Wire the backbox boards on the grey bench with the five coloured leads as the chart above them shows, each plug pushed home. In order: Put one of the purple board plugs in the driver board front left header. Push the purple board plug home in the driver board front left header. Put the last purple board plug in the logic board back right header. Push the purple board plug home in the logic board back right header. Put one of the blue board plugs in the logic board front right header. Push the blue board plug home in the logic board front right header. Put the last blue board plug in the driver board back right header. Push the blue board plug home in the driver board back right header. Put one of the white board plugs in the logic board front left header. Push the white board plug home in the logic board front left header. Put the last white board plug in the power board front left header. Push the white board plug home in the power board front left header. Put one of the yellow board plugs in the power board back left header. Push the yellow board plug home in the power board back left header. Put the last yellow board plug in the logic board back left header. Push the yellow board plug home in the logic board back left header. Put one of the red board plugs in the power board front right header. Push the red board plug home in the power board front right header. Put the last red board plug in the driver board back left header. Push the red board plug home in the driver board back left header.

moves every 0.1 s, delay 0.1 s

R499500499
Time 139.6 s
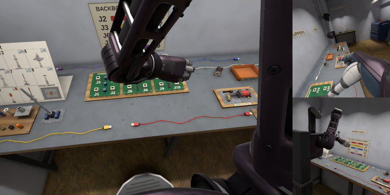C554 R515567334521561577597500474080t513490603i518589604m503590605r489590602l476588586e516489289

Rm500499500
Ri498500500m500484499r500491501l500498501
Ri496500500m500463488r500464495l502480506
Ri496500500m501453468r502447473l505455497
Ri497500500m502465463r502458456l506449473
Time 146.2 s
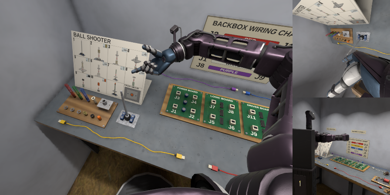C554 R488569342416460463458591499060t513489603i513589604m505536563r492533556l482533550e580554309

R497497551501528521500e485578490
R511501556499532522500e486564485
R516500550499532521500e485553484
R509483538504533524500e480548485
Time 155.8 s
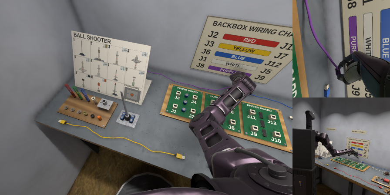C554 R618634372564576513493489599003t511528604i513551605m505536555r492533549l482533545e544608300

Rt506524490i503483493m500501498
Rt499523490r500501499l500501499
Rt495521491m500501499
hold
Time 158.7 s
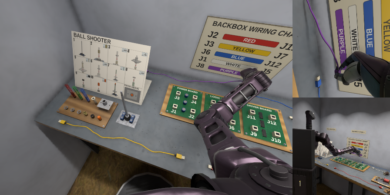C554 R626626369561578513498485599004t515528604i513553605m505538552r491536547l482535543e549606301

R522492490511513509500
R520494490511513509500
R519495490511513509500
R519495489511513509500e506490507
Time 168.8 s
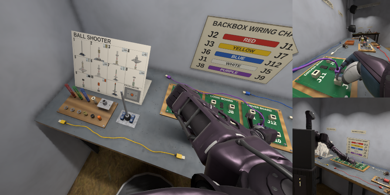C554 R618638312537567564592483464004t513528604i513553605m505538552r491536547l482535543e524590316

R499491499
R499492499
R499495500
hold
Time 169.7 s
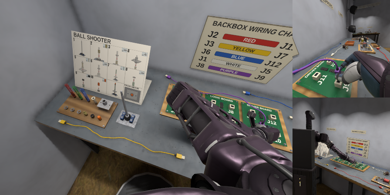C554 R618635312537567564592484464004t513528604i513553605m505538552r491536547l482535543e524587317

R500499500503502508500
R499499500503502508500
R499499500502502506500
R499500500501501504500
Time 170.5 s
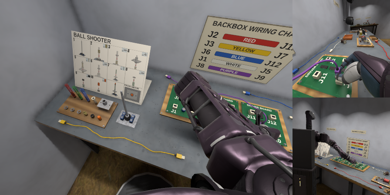C554 R618636312531569566592498460004t513528604i513553605m505538552r491536547l482535543e529581320

R499503500
R499502500501499499500
R499502499501497500500
R499502499500499500500
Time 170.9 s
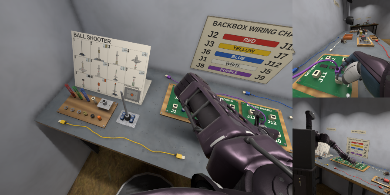C554 R618637312530568566592497460004t513528604i513553605m505538552r491536547l482535543e529582320

R499502499500505500500t500514495e500495502
R499502500
R499502500500497500500
R500503500
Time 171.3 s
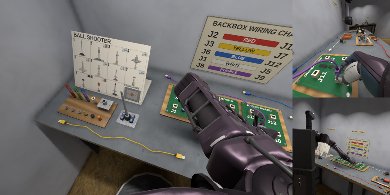C554 R618638312532568566591497458004t513528604i513552605m505538552r491536547l482535543e530582320

R499504499500502500500
R498504500
R498504501500499500500
R500500500500500500500
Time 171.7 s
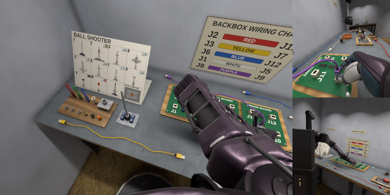C554 R618639312533568566591497458004t513528604i513552605m505538552r491536547l482535543e529583319

hold
hold
hold
hold
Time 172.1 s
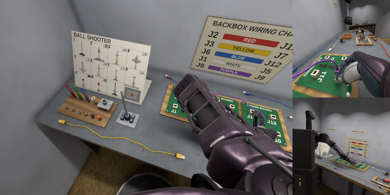C554 R618639312533568566591497458004t513528604i513552605m505538552r491536547l482535543e529583319

hold
hold
R499501500500498500500
R500501500500495500500
R500502500500499500500
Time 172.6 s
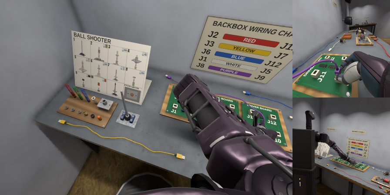C554 R618639312532568566591497459004t513528604i513552605m505538552r491536547l482535543e529583319

R499502500500507500500
R498503501500504500500
R500504501500494500500
R500505500499494500500
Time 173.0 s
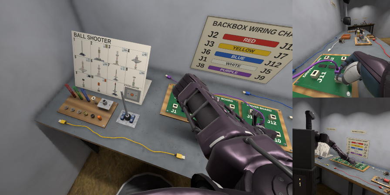C554 R618639312534568565590497456004t513528604i513552605m505538552r491536547l482535543e528583320

R499505500499503501500
R497505501500506500500
R498505501500502500500
R499506501500498500500
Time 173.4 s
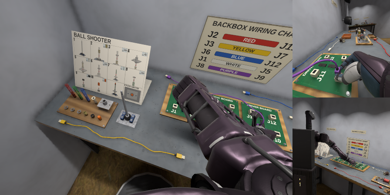C554 R618640312534568565590497456004t513528604i514552605m505538552r491536547l482535543e528584319

R500500500500499500500
R500499501
hold
hold
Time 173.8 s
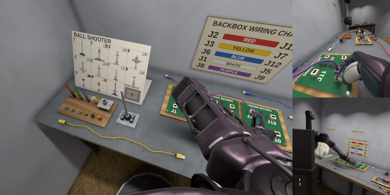C554 R618639312533567566590497457004t513528604i513552605m505538552r491536547l482535543e528584319

hold
hold
R499501500499499501500t500509498i501491497
Rt500501500i500499500
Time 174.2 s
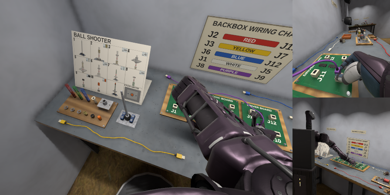C554 R618639312533568566591497458005t513528604i513552605m505538552r491536547l482535543e528584319

Rt500498500i500502500
Rt500496500i500504500
R500500500
hold
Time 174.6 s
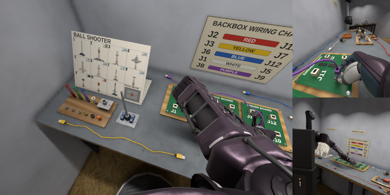C554 R618640312532568565591497458010t513524605i513556605m505538552r491536547l482535543e528584319

Rt500498500m500499504r500500502l500499501
Rt500498500m500498506r500498505l500498505
R500497499501499500500m500498506r500499503l500499503
R501492500501498500500i499501500m500500503r500499505
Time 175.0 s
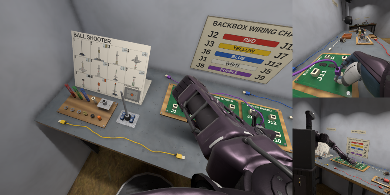C554 R618640312532568566591497458011t513522604i513556605m505536557r492535550l482533545e528584319

R501486500501497501500m500500502r500499504l501499502
R500483500500495501500m500500502l501499503
R500485499500495501500m500500502
R500492499501497501500m500500502r500500501
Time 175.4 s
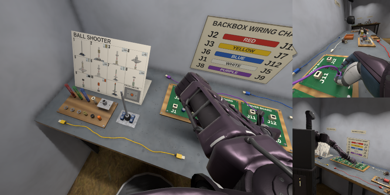C554 R618635313528568568593499463012t513522604i512558605m505535560r492534554l482533548e530581320

Rl500500501
Rm500501501l500500501
Rm500501501
Rt500505500i500496500
R498499500500500499500i501490500
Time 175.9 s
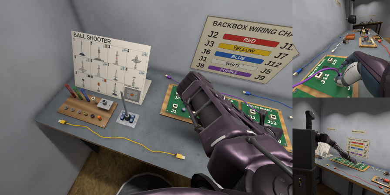C554 R618633312526568569593500464011t513523605i512557605m505536562r492534555l482533550e531581320

R498498500t500505500i501493500
R499498499t500504500i501495500
Rt500504500i500498500
R500500499t500503499i500497499
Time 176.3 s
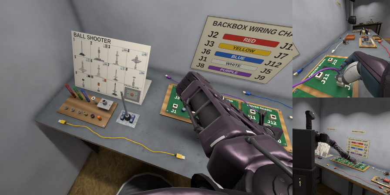C554 R618633313527568569593499464002t513528605i513550605m505536562r492534555l482533550e531581320

Rt500502500i500499500
R499501499t500505499i501496499
R499501499t501510497i502490497m500500498r500500498l500501498
R499501500t500502500i500499500m500500501r500499500l501500500
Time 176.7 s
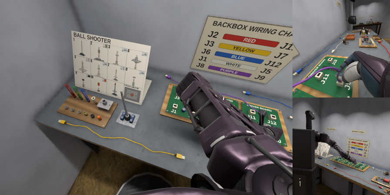C554 R618633312527568569593499464000t513532604i514546605m505536562r492534555l482533550e531581320

R499502500t500507498i501494498m500500499r500500499
R499504500t501513495i502488495m500500497r500500498l500500498
R498508500t500511496i501489496m500500497l501500498
R498511501t499505498i500495498m500500497r500500498l501500498
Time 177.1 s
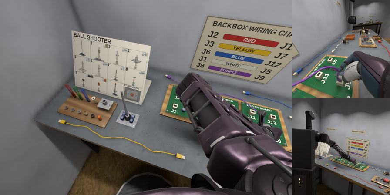C554 R618634313527567569593499464000t514532604i515546605m505536560r492534553l482533548e531582320

R498513501t499506498i500494498m500500497r500500498l500500498
R498515502i501495498r500500498l500500498e499507497
R498517502t499507498i501494498l500501499e499507497
R498515503499500501500t498508497i501492497m500501499r500501499l500501499e498505498
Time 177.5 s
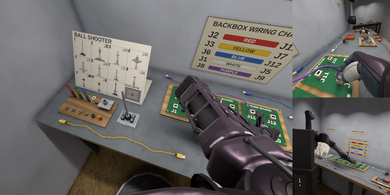C554 R619637313528567569593498464000t516533604i514547605m505536556r492534551l482533545e531584320

R496511503t498509497i501491497r500501499e498503499
R497507503t498510497i501490497r500501499
R499502502t498511496i501488496m500500499r500501499
R500499502t498512496i501487495r500501499l500501499
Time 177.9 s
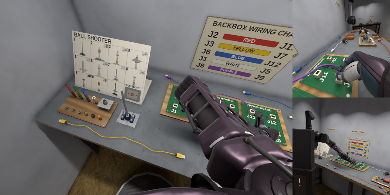C554 R618636313528567569593498463000t516533604i514547605m505537556r492535550l482534545e530584320

R500497501t498513495i502486494m500500498r500501498
R500498501l500501499
Rt499511496i502488496l500500499
Rt499509496i502490496m500500499l500500499
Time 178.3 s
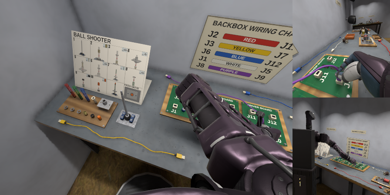C554 R618636312527568569593499464000t515533604i514547605m506537554r492536548l482535544e531582320

R499499500t498508497i501491497r499501499
Rt498506498i501493498
R499499500t498505498i501495498
R499498500t498499500i500501500m500500503r500498502l500500502
R498496496t497490500i499509500m500499504r501497504l501498504
R494491487t498487500i499512500m500499507r500498507l501498506
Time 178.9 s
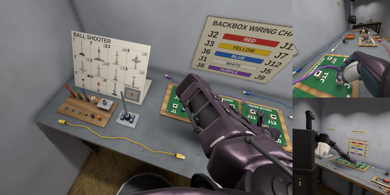C554 R618635312527567569593499464001t513530604i513549605m506537556r491534549l482534545e530582320

R492484479499498500500i499511500r500499506
R491474476499494500500t500494500m500500504l500500503e507498501
R489467481498490499500i500502500e510496501
R484463493498485499500m500500502
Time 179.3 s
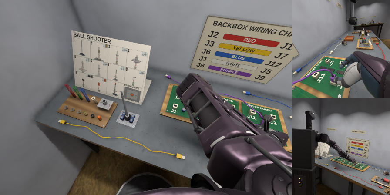C554 R615628305524568569595499469016t512519604i512560605m506536561r491533555l482533549e531582320

R478469511498483499500
R472481530498484500500
R468493542498486500500e468479505
R466499547499487500500e470464508
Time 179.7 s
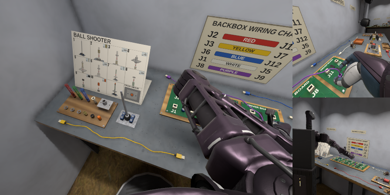C554 R606618312509571570599497489017t512519604i513560605m506536562r491533555l482533550e528579321

R467500546499488499500e477453509
R467500546499489499500e485449506
R466500546498489500500e489450503
R466500545498488500500e491454501
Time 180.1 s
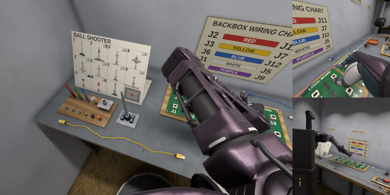C554 R593618331499572570600496506017t512519604i513560605m506536562r491533555l482533550e518563324

R465501544498488500500e495458499
R465501544498488500500e500460498
R465500543498488500500e503464497
R465500543498488500500e508469497
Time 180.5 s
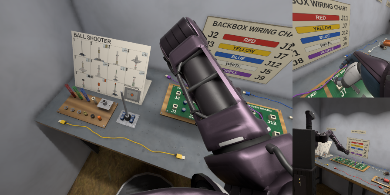C554 R579619349487574566597497522017t512519604i513560605m506536562r491533555l482533550e515545323

R464501543499488500500e509473497
R463500543499488500500e506481497
R462500542498488500500
R461500543498487499500
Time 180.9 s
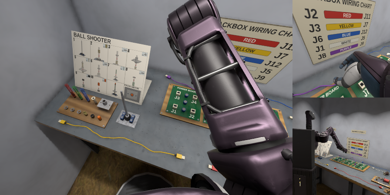C554 R562619369476575561592497540017t512519604i513560605m506536562r491533555l482533550e516534322

R461501541498487499500
R462501541499487500500e488509499
R463505540499487500500e492515501
R466514535498487500500e497521503
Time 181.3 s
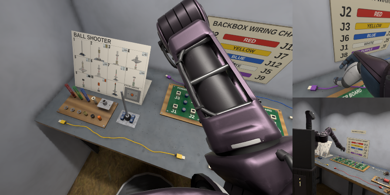C554 R548621386466577554583498556017t512519604i513560605m506536562r491533555l482533550e512538321

R472523528498487500500e504526505
R482529518499489500500e509530506
R490532510499490500500e509534505
R494530505499492500500e510530504
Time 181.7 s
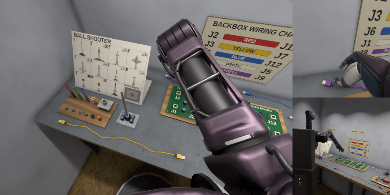C554 R539630394459578547574499567017t512519604i513560605m506536562r491533555l482533550e513546323

R496523502499494500500
R497513501500496500500
hold
R499500499
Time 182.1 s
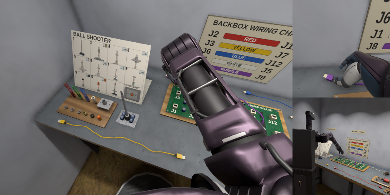C554 R538638396455579542569500573017t512519604i513560605m506536562r491533555l482533550e517554324

R499499499
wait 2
R494505502
R489511506
R486516508500501500500
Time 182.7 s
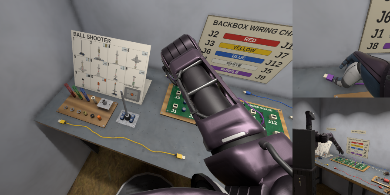C554 R537638396455579542569500573017t512519604i513560605m506536562r491533555l482533550e516555324

R487516508
R490514505
R494512503
R496509502
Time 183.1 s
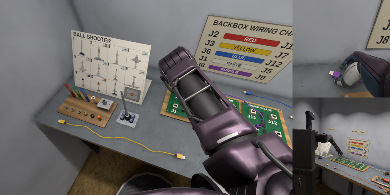C554 R533645400455579543569500572017t512519604i513560605m506536562r491533555l482533550e515563323

R497508502
R497504500
R498501499
hold
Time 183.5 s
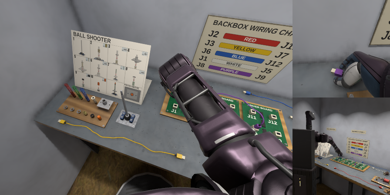C554 R531648401455579543569500572017t512519604i513560605m506536562r491533555l482533550e516567322

hold
Rt500504500i500496500
hold
Rt500504500i500496500
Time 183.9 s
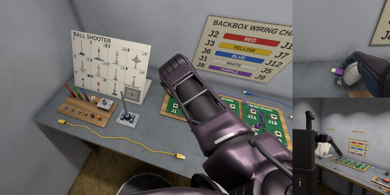C554 R531648401455579543569500572013t513521604i513557605m506536562r491533555l482533550e516567322

Rt500503500i500495500
Rt500503500
Rt500503500i500495500
Rt500503500i501495500
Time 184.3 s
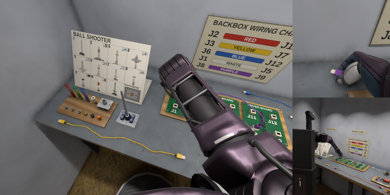C554 R531648401455579543569500572008t513524604i513553605m506536562r491533555l482533550e516567322

Rt500499500i500498499
Rt501508498i502491497m500500499r500500499l500500499
Rt502517494i503484493m500500497r500500498l500500498
Rt502522492i503481492r500500497l501500498
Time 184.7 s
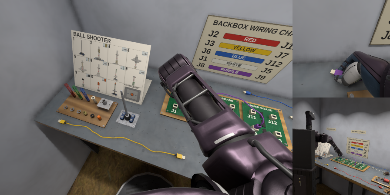C554 R531648401455579543569500572006t513525604i514550605m506536562r491533555l482533549e516567322

Rm500500497l501501498
R500496499i503481492m500500497r500500498l501501498
R500490499r500500498
R500480498m500500497r500500498l500500498
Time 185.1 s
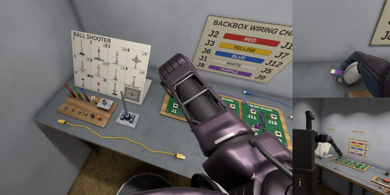C554 R531647400455579543569500572004t512526604i513550605m506537558r492534551l482534546e515566322

R501470497
R502467496t503520492m500500497r500500498l500500498
R503469496
R502478497
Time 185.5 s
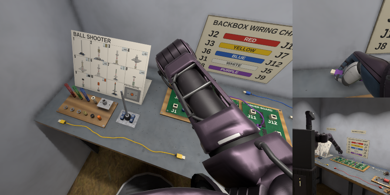C554 R532635400455579543569500572004t513526604i513550605m506537554r492533549l482534544e513555323

R501489498m500501498r500501499l500501499
hold
R499499499
hold
R499498499r500501499l500500499
R499492499
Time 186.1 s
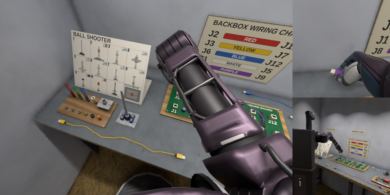C554 R533633399455579543569500572005t513527604i513550605m506538553r492534548l482535543e513552323

R499484499
R499476499
R499472499
R499475498
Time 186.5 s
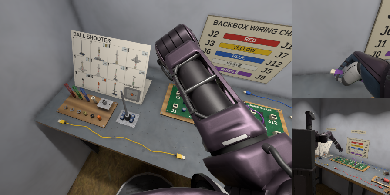C554 R533626399455579543569500572005t513527604i513550605m506538553r492535547l482535543e512545322

R500480498
R500489499
hold
hold
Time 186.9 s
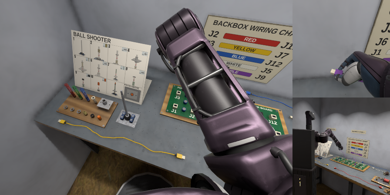C554 R533620399455579543569500572005t513527604i513550605m506538553r492535547l482535543e512540322

hold
B497496500
B492487500
B486476500
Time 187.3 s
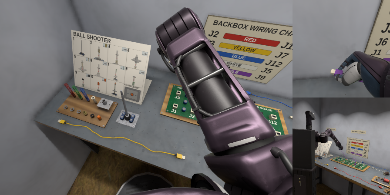C554 R533620399455579543569500572005t513527604i513550605m506538553r492535547l482535543e513540322

R503498498500500500500 B481466500
B475458500
B471451500
B469447500
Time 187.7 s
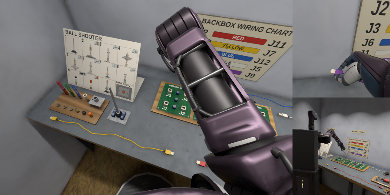C554 R533620399456579542569500572005t513527604i513550605m506538553r492535547l482535543e516540320

B467443500
R500500499 B466443500
B466442501
B469446501
